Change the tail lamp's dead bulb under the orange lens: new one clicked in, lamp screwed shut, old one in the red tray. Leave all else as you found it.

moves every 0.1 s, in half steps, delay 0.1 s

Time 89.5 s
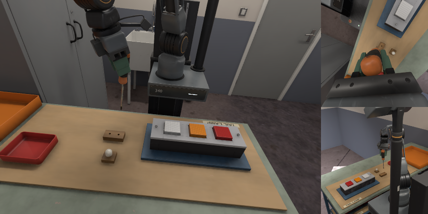C536 R472548364520597513549501413032e504474425

R427534524471528569500
R432546522474526570500
R446552516479520564500
R459552512483514553500
R465554511487514548500
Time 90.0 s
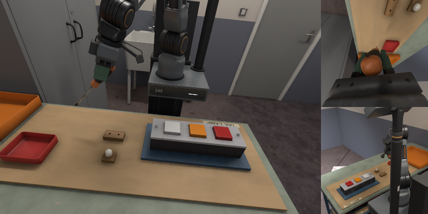C536 R454559371462592492524502403032e510470437

R469556510490514544500
R471562510494512541500
R471566510494514541500
R467578513494516543500
R463588513497518547500
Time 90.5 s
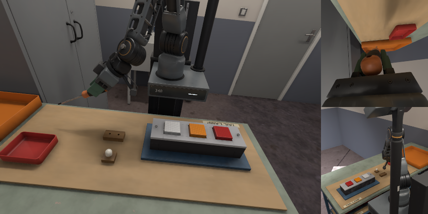C536 R444576375427568494509501400032e505474426

R463594513496514543500
R466592515497510535500
R477580511499506522500
R492566503
R500546498
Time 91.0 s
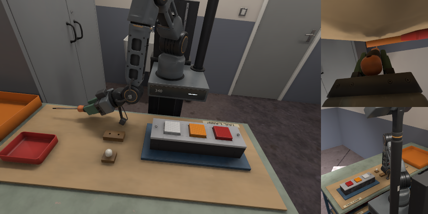C536 R436599379410543502497500400032e492494401

R502524500
R502514500
R502512498
R500510500
R500504500
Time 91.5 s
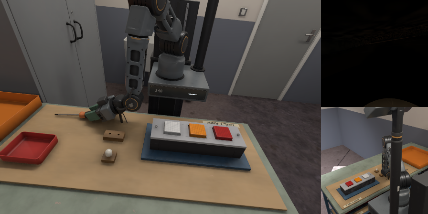C536 R436605379410543502498500400032e490501396

hold
R500500500500500500500
R500500500500500500528
hold
hold
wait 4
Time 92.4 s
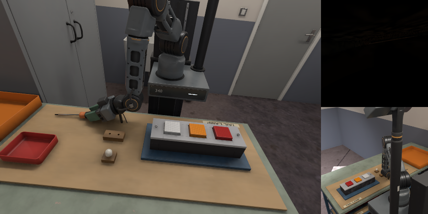C536 R436605379410543502498500400037e490501396

hold
hold
hold
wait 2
R500472500
R504442499498502500510
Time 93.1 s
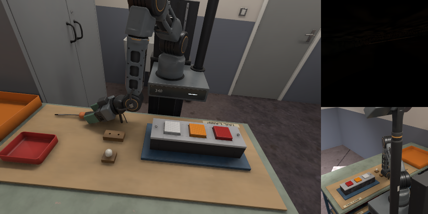C536 R436605379410543502498500400060e490501396

R522424495493510495500
R543422488488520488500
R564432483477538477500
R580450481468552470500
R589462475463558467500
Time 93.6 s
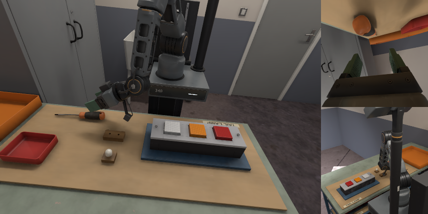C536 R445587377415552511481491402070e501486407

R593468473463556467500
R599474472470546472500
R607482469477536477500
R611492468479532479500
R611500468479536479500
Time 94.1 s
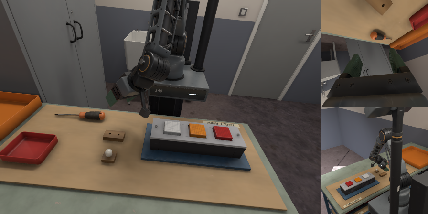C536 R471579370441577525437476426070e512478414

R611506468476540475500
R612510466472542474500
R612508466472544474500
R612508466472546472500
R612508464472546472500
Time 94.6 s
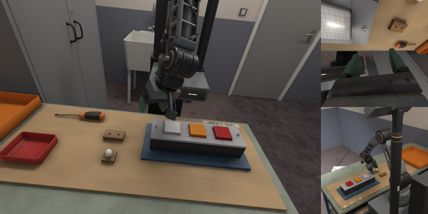C536 R502579361469593521411479460070e519478414

R610508464472542474500
R610506464475538477500
R604504467479532479500
R585504474486524484500
R560504481490516489500
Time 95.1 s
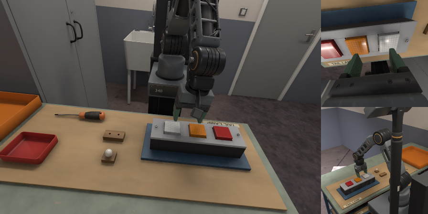C536 R531581352495600504400495499070e525478415

R531504490
R510502497
hold
hold
R498520500
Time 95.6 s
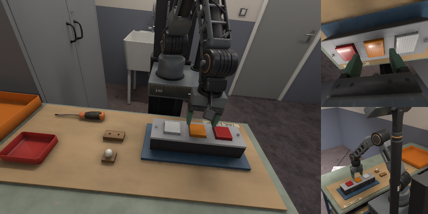C536 R540581349500600500400500506070e527478414

R496536501
R498536500
R500526502
R500518502502500498500
R500514500
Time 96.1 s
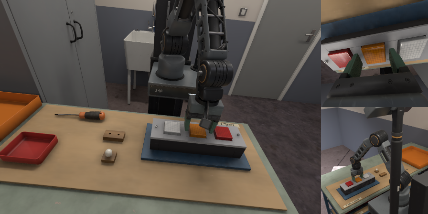C536 R539589349500600500400500506070e527481410

R498512500
R500512500
R500506500
R500502500
R500500500500500500492
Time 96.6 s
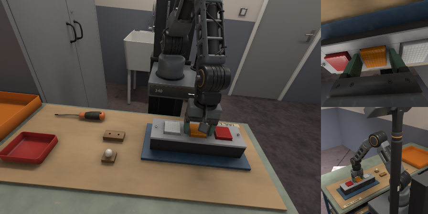C536 R539591349501600501400501506070e528482408

R500500500
R500500500500500500492
hold
hold
R500500500500500500492
hold
R500500500500500500492
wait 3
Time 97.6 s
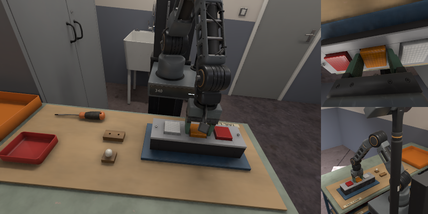C536 R539592349501600501400501506062e528482408

hold
R500500500500500500492
hold
R500500500500500500492
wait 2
R500496500
